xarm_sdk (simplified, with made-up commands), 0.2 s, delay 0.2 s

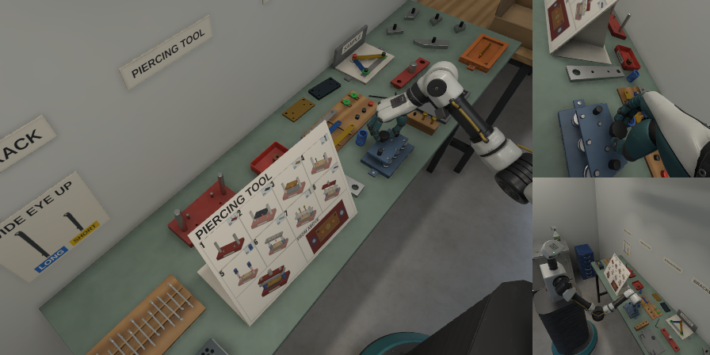R 548 -423 76, -1 0 -100, 80 60 -1, 26, tips 14 26 124, 24 67 125, 7 67 125, -10 40 61, -21 40 55. Base. Camera 384 379 917, 35 -46 -82, -81 -58 -2
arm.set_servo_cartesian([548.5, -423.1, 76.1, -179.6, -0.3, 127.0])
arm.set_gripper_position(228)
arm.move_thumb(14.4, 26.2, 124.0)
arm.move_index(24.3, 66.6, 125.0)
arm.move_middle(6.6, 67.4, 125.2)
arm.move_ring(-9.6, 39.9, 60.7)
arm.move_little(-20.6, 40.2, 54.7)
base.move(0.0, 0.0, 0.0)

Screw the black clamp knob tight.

arm.set_servo_cartesian([547.7, -421.1, 76.0, -179.5, -0.4, 79.4])
arm.set_gripper_position(98)
arm.move_thumb(16.6, 44.3, 119.0)
arm.move_index(22.6, 58.5, 123.0)
arm.move_middle(5.3, 58.0, 122.2)
arm.move_ring(-9.6, 40.9, 56.7)
arm.move_little(-20.7, 40.3, 52.1)
base.move(0.0, 0.1, 0.0)
